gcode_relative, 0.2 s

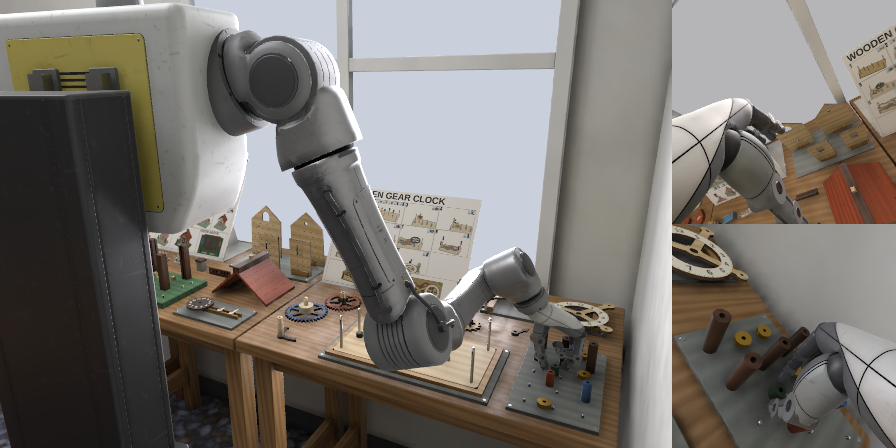R 451 -627 25, 0 0 -100, 26 -96 0, 12, tips 15 31 134, 17 71 136, 7 47 81, -11 44 72. L 649 202 370, 0 0 -100, -100 0 0, 104, tips 9 10 133, 25 -112 135, 6 -113 135, -11 -113 131. Base. Camera -565 -525 607, 90 32 -29, 33 -94 -2

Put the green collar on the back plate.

T1 G91 G1 X0.2 Y-0.2 Z-2.6 A0.0 B0.0 C0.0 S11.2
